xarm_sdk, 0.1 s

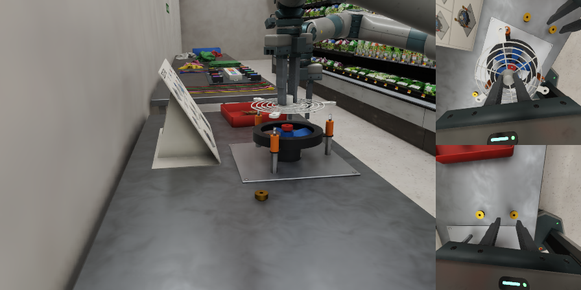R 557 -219 899, 1 0 -100, -97 -23 -1, 45. L 571 8 999, 0 0 -100, -62 -78 0, 29. Camera 469 959 1189, 29 -90 -32, -96 -29 -3
right.set_servo_cartesian([556.5, -219.1, 899.4, -179.6, 0.1, -76.4])
right.set_gripper_position(297)
left.set_servo_cartesian([570.8, 8.5, 999.0, -179.8, 0.2, -38.4])
left.set_gripper_position(189)

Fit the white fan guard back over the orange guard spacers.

right.set_servo_cartesian([541.2, -235.2, 867.2, -180.1, 0.2, -59.4])
left.set_servo_cartesian([570.5, -11.9, 984.2, -180.1, -0.3, -38.4])
left.set_gripper_position(125)
